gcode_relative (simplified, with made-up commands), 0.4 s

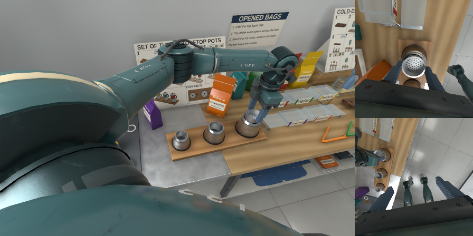R 478 -54 376, 0 0 -100, 0 -100 0, 110. L 591 146 118, 2 0 -100, -65 -76 -1, 59. Base. Head 45 47. Camera 86 56 537, 48 48 -73, 71 -71 0

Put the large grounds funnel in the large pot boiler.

T2 G91 G1 X0.2 Y0.0 Z-8.9 A0.0 B0.0 C0.0 S53.5
